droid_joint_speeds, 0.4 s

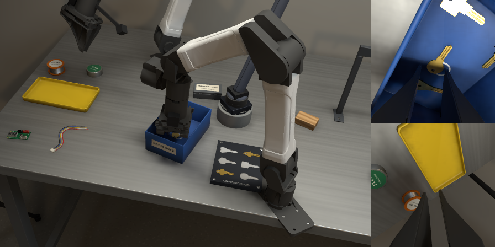R joints -8 -18 119 51 87 45, 339 -299 142, 48 -1 -88, 70 61 37, 16. L joints 61 11 115 55 95 117, 193 8 21, 7 6 -100, -83 56 -3, 30. Camera 589 763 796, -37 -66 -66, -89 45 5

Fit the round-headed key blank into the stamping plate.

[0.00, 0.00, 0.00, 0.00, 0.00, 0.00, 0.78, 0.00, 0.00, -0.07, 0.10, -0.01, 0.02, 0.60]
